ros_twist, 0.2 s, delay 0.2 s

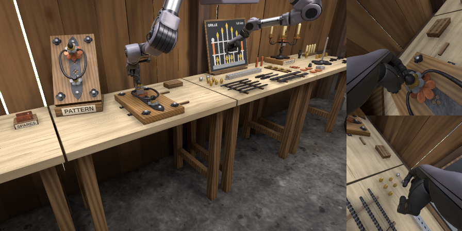R 232 -299 1033, 0 0 -100, 90 43 0, 14, tips 16 26 108, 23 66 110, 5 43 74, -11 40 66, -27 38 59. L 328 367 944, 5 0 -100, -93 35 -5, 0, tips 8 -50 116, 21 -58 124, 5 -55 122, -12 -43 56, -28 -40 51. Base. Camera -872 846 1323, 77 -46 -43, -52 -85 -3

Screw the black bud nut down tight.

right_twist: {linear: {x: 0.000, y: 0.000, z: 0.000}, angular: {x: 0.00, y: 0.00, z: 0.00}}
right_gripper: {position: 0.014}
right_thumb: {thumb_x: 0.000, thumb_y: 0.000, thumb_z: 0.000}
right_index: {index_x: 0.000, index_y: 0.000, index_z: 0.000}
right_middle: {middle_x: 0.000, middle_y: 0.000, middle_z: 0.000}
right_ring: {ring_x: 0.000, ring_y: 0.000, ring_z: 0.000}
right_little: {little_x: 0.000, little_y: 0.000, little_z: 0.000}
left_twist: {linear: {x: -0.002, y: -0.002, z: 0.000}, angular: {x: -0.01, y: 0.00, z: -0.15}}
left_gripper: {position: 0.000}
left_thumb: {thumb_x: 0.002, thumb_y: -0.007, thumb_z: -0.003}
left_index: {index_x: -0.003, index_y: 0.007, index_z: 0.002}
left_middle: {middle_x: 0.000, middle_y: 0.013, middle_z: -0.005}
left_ring: {ring_x: 0.000, ring_y: 0.000, ring_z: 0.000}
left_little: {little_x: 0.000, little_y: 0.000, little_z: 0.000}
cmd_vel: {linear: {x: 0.000, y: 0.000}, angular: {z: 0.00}}
